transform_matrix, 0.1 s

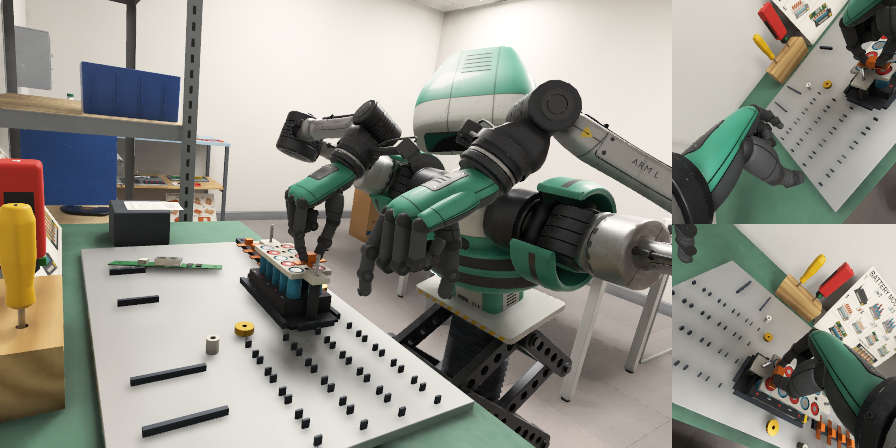R 508 57 116, -1 0 -100, 100 2 -1, 4, tips 15 33 124, 16 59 126, 6 45 63, -10 43 56, -22 42 51. L 510 271 149, 0 1 -100, -94 34 0, 53, tips 16 -1 125, 15 -93 125, 6 -43 74, -10 -41 66, -22 -39 59. Base. Camera 821 587 313, -54 -81 -24, -84 52 13
right matrix: -0.017 1.000 -0.007 0.508 1.000 0.017 0.000 0.057 0.000 -0.007 -1.000 0.116; gripper: 0.004; thumb: 0.015 0.033 0.124; index: 0.016 0.059 0.126; middle: 0.006 0.045 0.063; ring: -0.010 0.043 0.056; little: -0.022 0.042 0.051
left matrix: -0.340 -0.940 0.005 0.510 -0.940 0.340 0.008 0.271 -0.009 -0.002 -1.000 0.149; gripper: 0.053; thumb: 0.016 -0.001 0.125; index: 0.015 -0.093 0.125; middle: 0.006 -0.043 0.074; ring: -0.010 -0.041 0.066; little: -0.022 -0.039 0.059
base: 0.000 0.000 0.000

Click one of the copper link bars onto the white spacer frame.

right matrix: -0.018 0.999 0.032 0.509 1.000 0.017 0.011 0.054 0.011 0.032 -0.999 0.114; gripper: 0.000; thumb: 0.016 0.044 0.120; index: 0.018 0.047 0.122; ring: -0.010 0.042 0.056; little: -0.021 0.042 0.051
left matrix: -0.340 -0.940 0.005 0.510 -0.940 0.340 0.008 0.270 -0.009 -0.002 -1.000 0.149; thumb: 0.016 -0.001 0.124; index: 0.015 -0.094 0.125; middle: 0.006 -0.043 0.075; little: -0.021 -0.039 0.059
